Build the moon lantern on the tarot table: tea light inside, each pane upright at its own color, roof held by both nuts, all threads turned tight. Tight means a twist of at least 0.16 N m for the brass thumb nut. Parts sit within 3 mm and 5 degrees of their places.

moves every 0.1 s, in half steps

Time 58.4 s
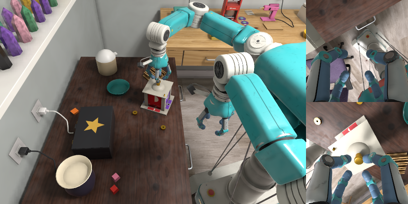C547 R507648425503600501511499599033t500477623i523500623m500523623r477500623e549604483 L547628346500600500470500595050t500532623i531500623m500469623r469500623e569586279

R510486447499434502500t500501500i498500500m500498500r502500500
R514522425500422500500t500503499i495500498m500495498r506500498
R515546408500416500500t500500501i500500501m500501500r499500500
R517558399498414501500i502500501m500502501
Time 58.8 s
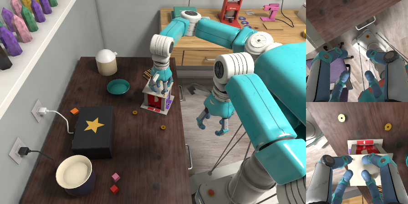C547 R510654408502600502454499589031t500478623i522500623m500522622r479500622e541609474 L547628346500600500470500595050t500532623i531500623m500469623r469500623e569586279

R517560401496414501500t500498501m500503501
R516566412496414501500
R514574425496416501500
R510580447498420501500
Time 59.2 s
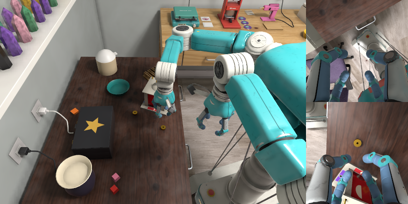C547 R513669390500600501410500544034t500476623i524500623m500524623r476500623e533620461 L547628346500600500470500595050t500532623i531500623m500469623r469500623e569586279

R507582467498428501500
R504568484498450501500
R503546495498474501500
R502522499
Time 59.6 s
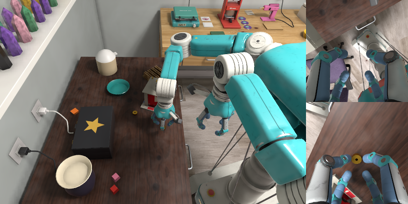C547 R513683386500600500401500514034t500476623i524500623m500524623r476500623e533627457 L547628346500600500470500595050t500532623i531500623m500469623r469500623e569586279

R502506499
hold
hold
R502506501500498500500
R502514501
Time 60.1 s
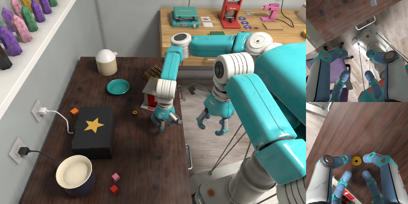C547 R513684386500600500401500514034t500476623i524500623m500524623r476500623e533628457 L547628346500600500470500595050t500532623i531500623m500469623r469500623e569586279

R501522502
R501524502t500505500i495500500m500496500r504500500
R502518501t500506500i494500500m500495500r505500500
R502508499t500506500
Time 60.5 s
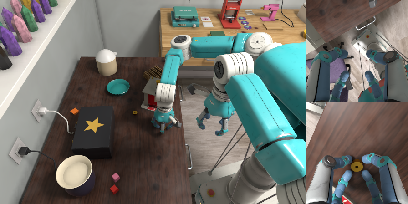C547 R513689387500600500401500513028t500480623i521500624m500521623r479500623e534630457 L547628346500600500470500595050t500532623i531500623m500469623r469500623e569586279

Rt500506500i494500500m500495500r505500500
Rt500506500i494500500m500495500r505500500
Rt500506500i494500500m500495500r505500500
Rt500502499i498500499m500499499r501500499
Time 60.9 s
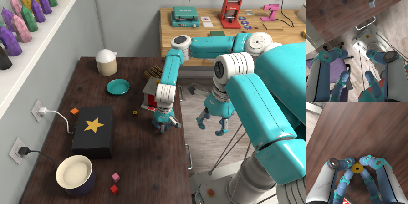C547 R513689386500600500401500513019t500485624i516500624m500518624r483500624e534631457 L547628346500600500470500595050t500532623i531500623m500469623r469500623e569586279

Rt500506496i491500495m500491496r508500496
Rt500511493i484500490m500484491r516500491
R501494502t500514492i480500488m500479489r520500489
R501480502i481500489
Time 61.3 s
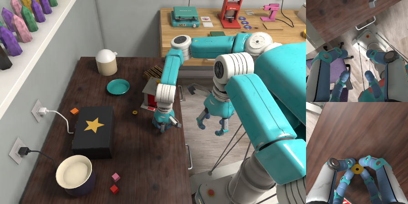C547 R513689387500600500401500513017t500487623i514500623m500517623r484500622e534631457 L547628346500600500470500595050t500532623i531500623m500469623r469500623e569586279

R501460502500496500500
R502432508500478500500
R504408522500456500500
R503394545500438500500
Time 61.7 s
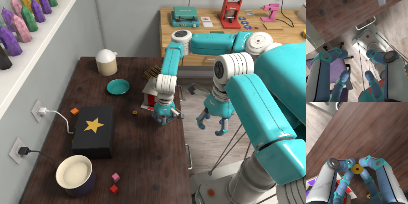C547 R513676389500600500400500497016t500487623i514500623m500516623r484500622e533623459 L547628346500600500470500595050t500532623i531500623m500469623r469500623e569586279

R503392568500424500500
R506402584500422500500
R507420588500428500500
R504450572500442500500
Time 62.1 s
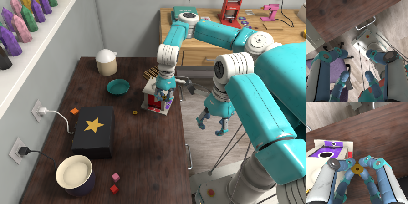C547 R514656405500600499416499446016t500487623i514500623m500516623r484500622e540609473 L547628347500600500470500595050t500532623i531500623m500469623r469500623e569586279

R502478551502454499500
R502504529502470499500
R501520510
R501518502500496500500
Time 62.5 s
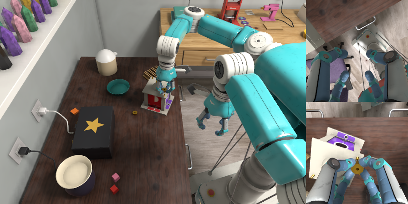C547 R514656412500600500430500428016t500487623i514500623m500516623r484500622e545607478 L547628347500600500470500595050t500532623i531500623m500469623r469500623e569586279

hold
hold
hold
R502500501500498500500
R502504501500494500500
